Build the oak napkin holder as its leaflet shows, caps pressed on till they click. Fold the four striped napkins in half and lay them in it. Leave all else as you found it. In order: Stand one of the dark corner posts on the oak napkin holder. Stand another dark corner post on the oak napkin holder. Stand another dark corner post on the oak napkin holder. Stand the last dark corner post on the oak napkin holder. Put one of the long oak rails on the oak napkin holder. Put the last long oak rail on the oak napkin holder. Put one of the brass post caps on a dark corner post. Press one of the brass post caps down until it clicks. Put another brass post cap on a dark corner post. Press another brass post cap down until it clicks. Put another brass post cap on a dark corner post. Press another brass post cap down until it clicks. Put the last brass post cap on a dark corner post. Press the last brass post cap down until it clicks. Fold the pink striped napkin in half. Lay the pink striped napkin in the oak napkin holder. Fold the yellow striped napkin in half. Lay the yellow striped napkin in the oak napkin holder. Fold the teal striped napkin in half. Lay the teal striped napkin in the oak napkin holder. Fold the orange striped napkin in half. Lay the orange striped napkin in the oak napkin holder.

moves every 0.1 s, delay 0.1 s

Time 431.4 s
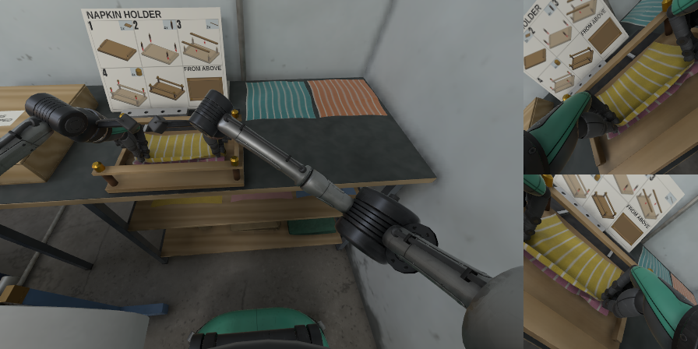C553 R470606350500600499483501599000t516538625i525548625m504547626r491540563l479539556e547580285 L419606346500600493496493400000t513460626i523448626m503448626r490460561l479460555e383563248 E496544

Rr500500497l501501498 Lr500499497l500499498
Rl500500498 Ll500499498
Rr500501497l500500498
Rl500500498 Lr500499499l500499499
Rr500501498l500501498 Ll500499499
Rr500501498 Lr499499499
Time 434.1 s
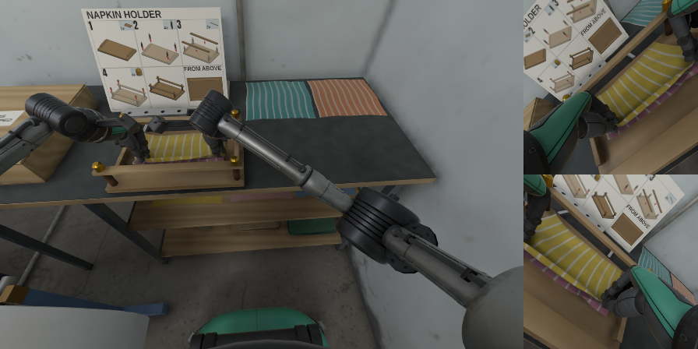C553 R470606350500600499483501599000t516538625i525547625m504547626r490543556l478542551e547580285 L419606346500600493496493400000t513460626i523448626m503448626r490457556l478458551e383563248 E496544

R501503501494500499500 L499502500496500501500
R501503501493500499500 L499502501495500501500
R501504501492500499500e496491507 L499503501495500501500
R501504501492500498500e498489508 L498503500495500500500
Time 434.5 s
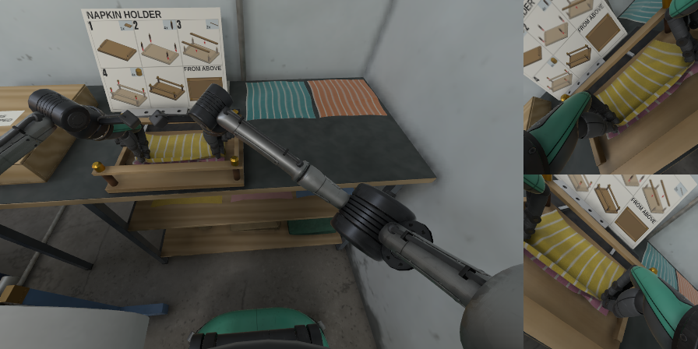C553 R470607350501600491484509598000t516538625i525547625m504547626r490543556l478542551e544578286 L419607346500599488496488401000t513460626i523448626m503448626r490457556l478458551e384563250 E496544

R501502499e501492507 L498503497496500500500
R501502496e504496503 L499503495
R502502494499500500500e506500501 L499503494
R502501494 L499503493
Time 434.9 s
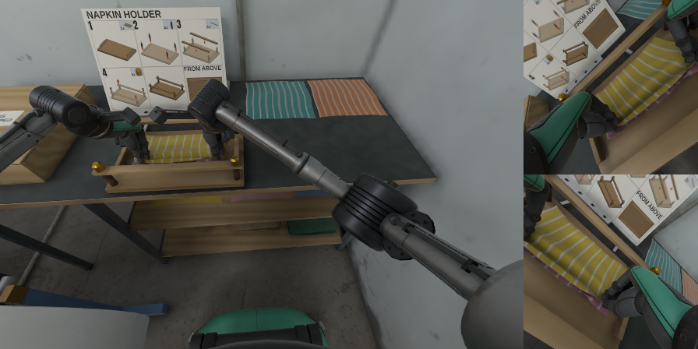C553 R470608349502599485484515598000t516538625i525547625m504547626r490543556l478542551e544575288 L419607345500599485496485401000t513460626i523448626m503447626r490457556l478458551e385563251 E496544

R501502493 L499503493
R501501494 L499503493
R501500495 L499501495
R501498497 L499499496
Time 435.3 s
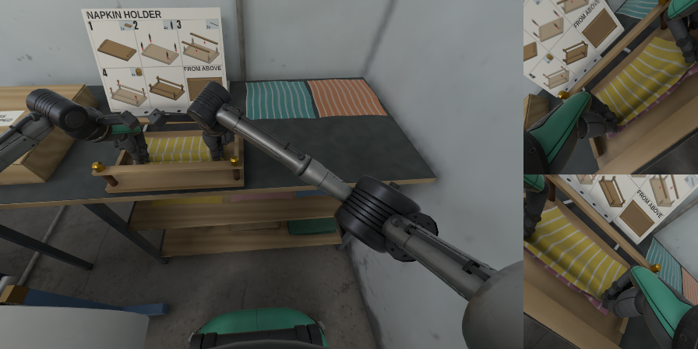C553 R471608347502599485484515597000t516538625i525547625m504547626r490543556l478542551e546576288 L419607343500599485496485401000t513460626i523448626m503447626r490457556l478458551e384563249 E496544

R501495499 L499497499
R501491502 L499494501
R501490503 L498491502
R501490503 L498490503
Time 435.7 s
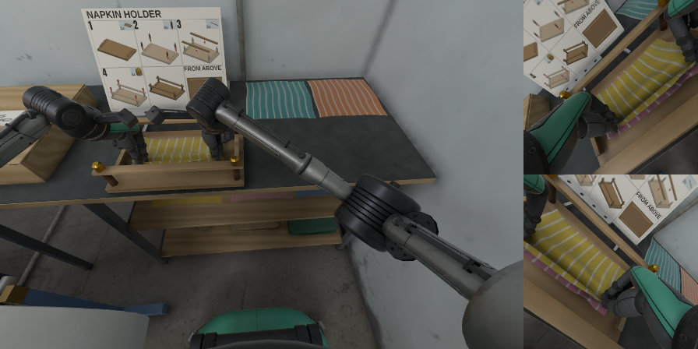C553 R471605347502599485484516597000t516539625i525547625m504547626r490543556l478542551e546575288 L419605343500599484496484401000t513459626i523448626m503448626r490457556l478458551e383562249 E496544

R501489504501499500500 L498489504502500500500
R501487506503499500500 L499487506503500500500
R500485508505500501500 L499485508505500500500e498494502
R500483509506500501500 L498484510506500500500
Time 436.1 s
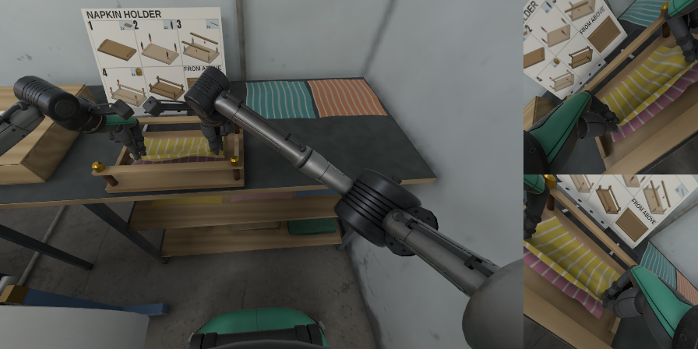C553 R471601349502599487483513598000t516539625i525547625m504547626r490543556l478542551e545573289 L419601345500599487496487401000t513459626i523448626m503448626r490457556l478458551e383562250 E496544

R500483509506499501500 L498484510506501500500
R500483509506499501500 L498483510506501500500
R500483510506500501500 L499484509506500500500
R501483510506500501500 L499484509506500500500
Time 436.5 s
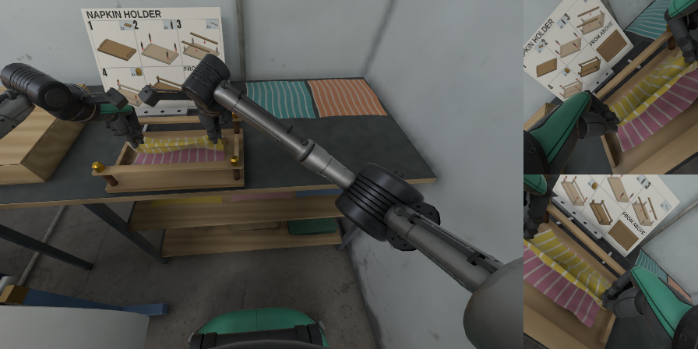C553 R470594353500600495482505598000t516539625i525547625m504547626r490543556l478542551e546572291 L419594349501600495495495400000t513459626i523448626m503448626r490457556l478458551e383560251 E496544

R500483510506499501500 L498484510507501500500
R500483509506499501500 L498483510507501500500
R501482507506500501500 L498481507506500500500
R501480504505500501500 L499479504505500500500
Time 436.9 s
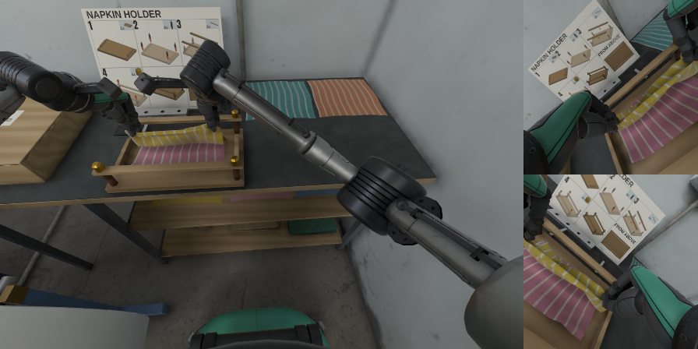C553 R470587357499600504482496598000t516538625i525547624m504547626r490543556l478542551e546569292 L419588353501600504494504400000t513459626i523448626m503448626r490457556l478458551e383559251 E496544

R501478501505500501500 L499478501504500500500
R501478499504500501500 L499478499504500500500
R501478499504500500500 L499478499505500500500
R501477500504500500500 L499478499505500500500
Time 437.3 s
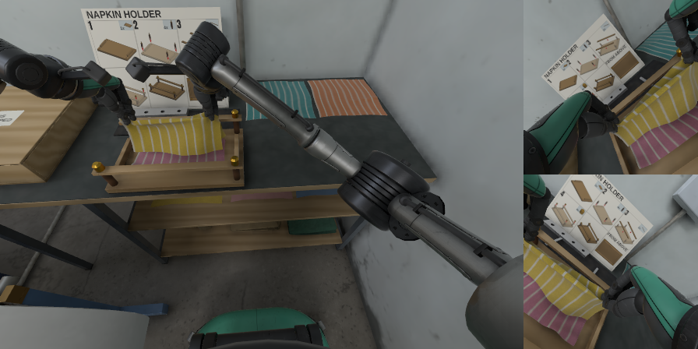C553 R470579357498600510482490598000t516538625i525547624m504547626r490543556l478542551e546567293 L419580354501600510494510401000t513459626i523448626m503448626r490457556l478458551e382557251 E496544

R501477500504500501500 L499477499504500500500
R501479499504500501500e503492504 L499478499504500500500
R501482499 L499482500503500500500
R501486500503500500500 L499486500502500500500
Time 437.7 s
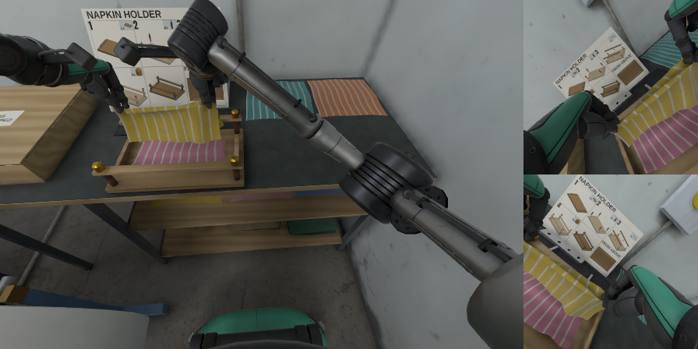C553 R470571357497599515482484597000t516538625i525547624m504547626r490543556l478542551e546565295 L419571354501599516494516401000t513459626i523448626m503448626r490457556l478458551e381555251 E496544

R501493500
hold
R501499500
hold
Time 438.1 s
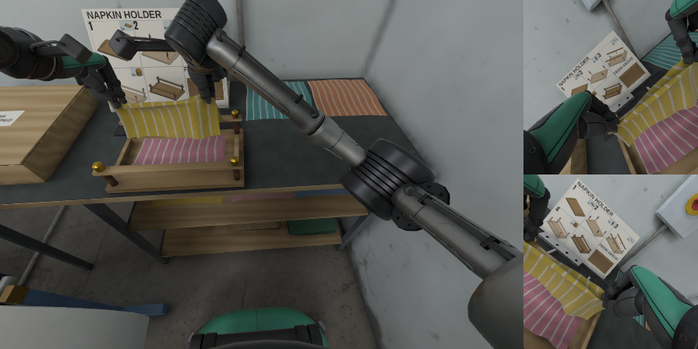C553 R470568357497598517482482597000t516538625i525547624m504547626r490543556l478542551e547563295 L419569354502599517494517402000t513459626i523448626m503448626r490457556l478458551e381555251 E496544

hold
hold
hold
hold
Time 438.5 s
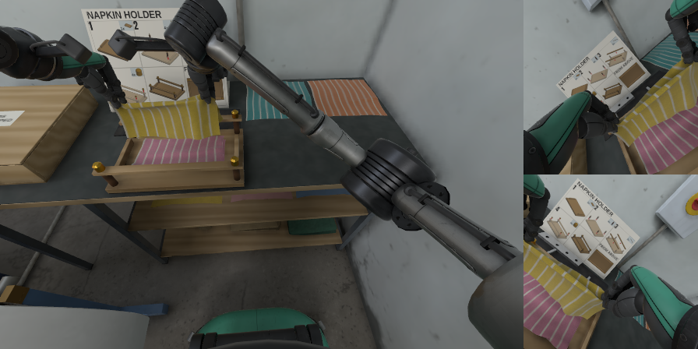C553 R470568358497598517482483597000t516538625i525547624m504547626r490543556l478542551e546563295 L419569354502599517494517402000t513459626i523448626m503448626r490457556l478458551e381555251 E496544

hold
hold
hold
hold
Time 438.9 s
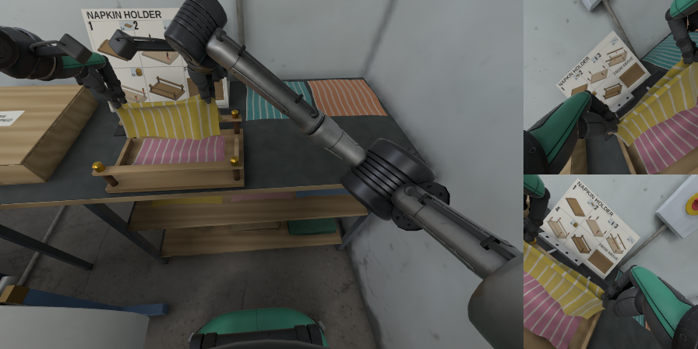C553 R470568358497598517482483597000t516538625i525547624m504547626r490543556l478542551e546563295 L419569354502599517494517402000t513459626i523448626m503448626r490457556l478458551e381555251 E496544

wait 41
R502498498502500501500 L499497497502500500500
R503496495503500501500 L500496495504500500500
R504495492506500501500 L501495492507500500500
R505494490508500501500 L502494490509500500500
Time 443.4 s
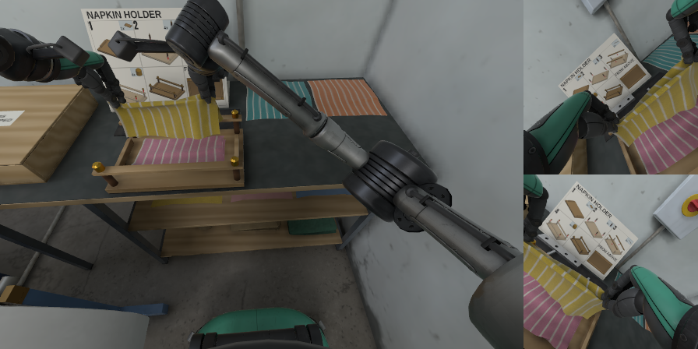C553 R470567356496598520482479596000t516538625i525547624m504547626r490543556l478542551e548564295 L419568353502598520494520402000t513459626i523448626m503448626r490457556l478458551e380554249 E496544

R509493489511500502500 L506492488511500499500
R514492488513500502500 L512492488512500499500
R522495491513500502500 L520495491513500499500
R529498496511500502500 L527497495512500500500
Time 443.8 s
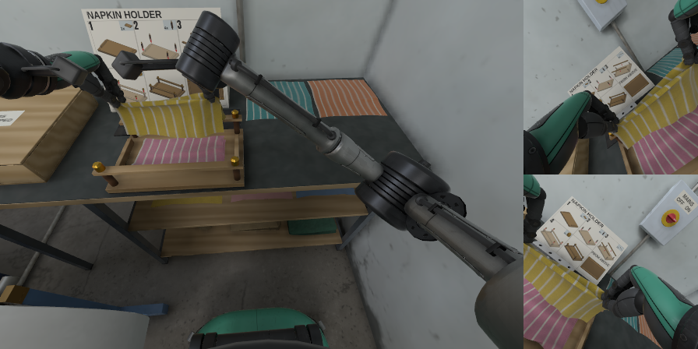C553 R474564353493593536483464592000t516538625i525546624m504547626r490543556l478542551e554568294 L423565349503593535495535407000t513459626i523448626m503448626r490457556l478458551e377552241 E496544

R533500500511500502500e538510491 L531499499511500500500
R534500501511500502500e539508489 L531499501511500499500e507516507
R533500501511500502500e539507486 L531500500511500499500
R533499500510500502500e538506484 L531499499511500499500
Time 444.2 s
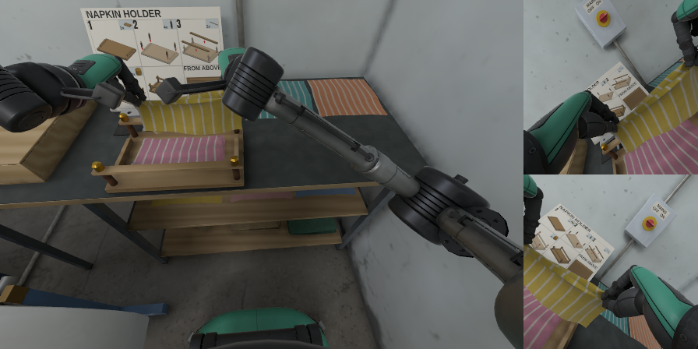C553 R486564352490586549484450585000t516538625i525546624m504547626r490543556l478542551e568572289 L435564349503587550495550413000t513459626i523448626m503448626r490457556l478458551e378556241 E496544

R534500500509500501500e537504483 L532499500510500500500
R536501501507500501500e537502482 L534500501508500500500
R537501502505500501500e537499481 L535500502506500500500
R538501502504500501500e536496480 L536500502504500500500
